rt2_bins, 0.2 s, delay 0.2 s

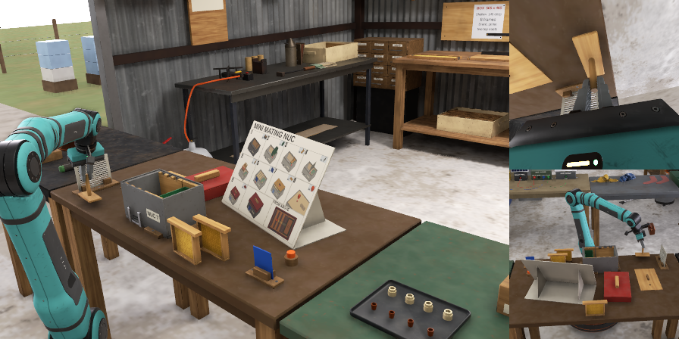R 342 339 104, 5 37 -93, -99 14 0, 13. Base. Camera -439 -1208 673, 68 65 -34, 67 -74 -6

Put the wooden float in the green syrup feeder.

0 132 107 158 128 128 109 235 128 128 128
